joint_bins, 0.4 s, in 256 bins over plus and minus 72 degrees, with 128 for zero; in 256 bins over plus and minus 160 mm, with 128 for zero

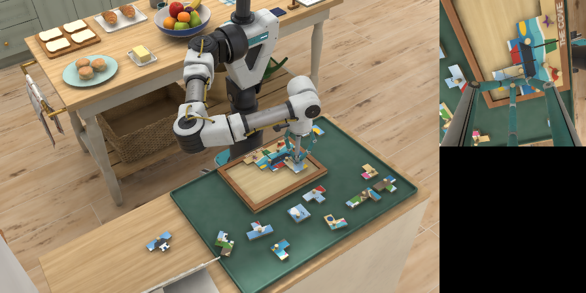R joints 91 41 -77 110 -92 99 114, 471 -96 41, 0 0 -100, -69 72 0, 7, tips 0 -10 198, 8 5 198, -8 5 198. Torso joints 249. Base. Camera 1322 -860 1193, -64 35 -69, 53 84 -7

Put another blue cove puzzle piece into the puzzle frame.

128 128 128 128 128 128 128 12 128 119 131 139 135 132 117 135 132 128 128 128 128
